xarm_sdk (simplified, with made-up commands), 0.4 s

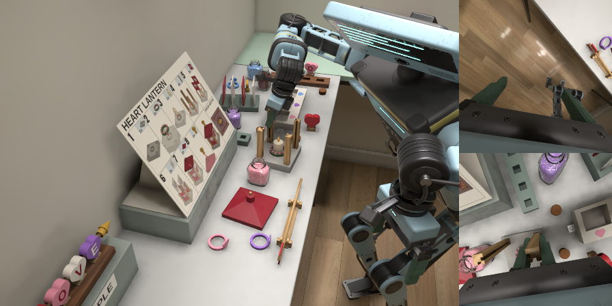R 433 -259 110, 21 -17 -96, -60 -80 1, 18. L 418 436 268, 0 0 -100, 0 -100 0, 110. Base. Camera 803 856 889, -16 -77 -61, -97 22 -3
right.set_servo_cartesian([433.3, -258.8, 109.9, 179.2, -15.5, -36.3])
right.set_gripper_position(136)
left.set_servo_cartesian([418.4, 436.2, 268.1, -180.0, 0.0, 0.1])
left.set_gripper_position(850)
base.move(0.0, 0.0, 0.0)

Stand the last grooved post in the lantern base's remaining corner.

right.set_servo_cartesian([433.8, -259.1, 104.5, 179.2, -15.6, -36.8])
right.set_gripper_position(0)
